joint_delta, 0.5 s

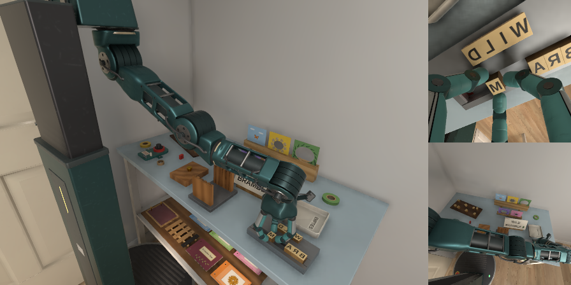R joints 90 58 29 37 -102 71, 146 -541 36, 0 0 -100, -93 -38 0, 24, tips 0 -24 152, 12 7 152, -20 12 152. Torso joints 631. Camera -330 -689 538, 72 55 -42, 62 -79 2

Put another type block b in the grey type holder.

R454518555476420452504t500502500i507504501m500500500
